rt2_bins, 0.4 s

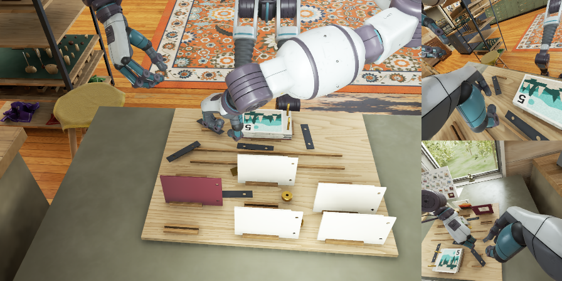R 632 -282 220, -13 67 -73, 93 -17 -32, 16, tips 21 40 153, 30 76 154, 6 77 155. L 683 -114 61, -5 7 -100, 59 81 3, 13, tips 24 -35 134, 26 -82 135, 9 -54 93. Base. Camera 1431 -30 772, -71 -11 -70, -11 99 -5

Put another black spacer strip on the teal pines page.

0 117 65 163 150 73 148 220 128 128 128 128 128 128 128 128 128 145 61 113 130 131 90 227 128 128 128 128 128 128 128 128 128 128 128 128
